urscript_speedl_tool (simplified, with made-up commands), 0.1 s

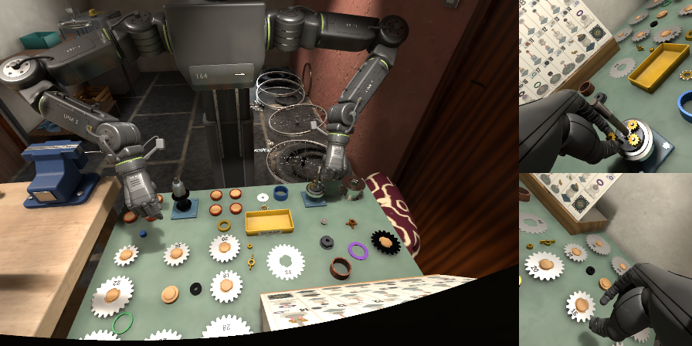R -256 472 387, 12 99 4, 37 -1 -93, 10, tips 13 23 105, 13 55 105, 5 37 62, -9 34 55, -18 33 50. L 199 512 547, -12 99 1, 12 0 99, 2, tips 13 -28 105, 13 -48 106, 6 -38 54, -9 -36 47, -18 -35 43. Base. Camera 1404, 0 66 75, 100 0 0

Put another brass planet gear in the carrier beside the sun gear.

right: speedl(in_tool([0.000, 0.000, 0.000, 0.00, 0.00, 0.00]), a=5)
right: rq_move(222)
right: set_thumb([0.000, 0.000, 0.000])
right: set_index([0.000, 0.000, 0.000])
right: set_middle([0.000, 0.000, 0.000])
right: set_ring([0.000, 0.000, 0.000])
right: set_little([0.000, 0.000, 0.000])
left: speedl(in_tool([-0.001, 0.000, 0.011, 0.00, 0.00, 0.00]), a=5)
left: rq_move(255)
left: set_thumb([0.000, 0.000, 0.000])
left: set_index([0.000, 0.000, 0.000])
left: set_middle([0.000, 0.000, 0.000])
left: set_ring([0.000, 0.000, 0.000])
left: set_little([0.000, 0.000, 0.000])
set_base([0.000, 0.000, 0.00])
